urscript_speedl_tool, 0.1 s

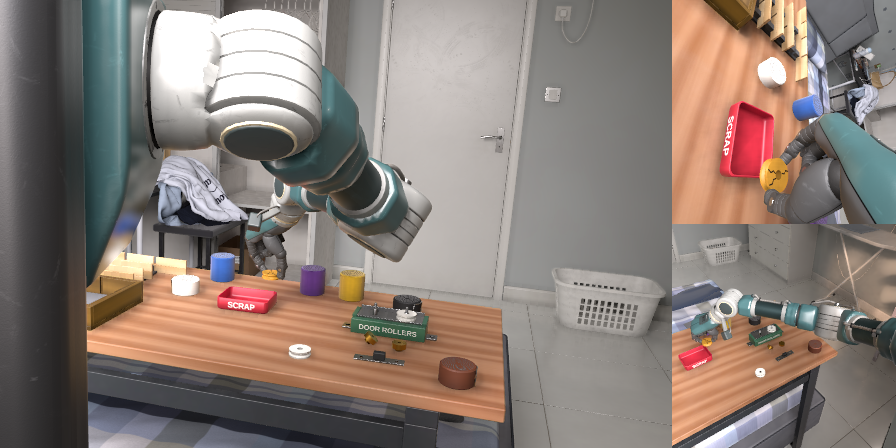R -107 348 1209, 21 94 27, -79 0 62, 18, tips 15 23 124, 15 68 125, 7 45 63, -10 43 56, -22 42 51. Camera 432, 1 20 98, 100 -6 0

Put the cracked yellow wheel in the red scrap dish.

speedl(in_tool([0.073, 0.130, 0.085, -0.05, 0.04, -0.05]), a=5)
rq_move(246)
set_thumb([0.000, 0.000, 0.000])
set_index([0.000, 0.000, 0.000])
set_middle([0.000, 0.000, 0.000])
set_ring([0.000, 0.000, 0.000])
set_little([0.000, 0.000, 0.000])
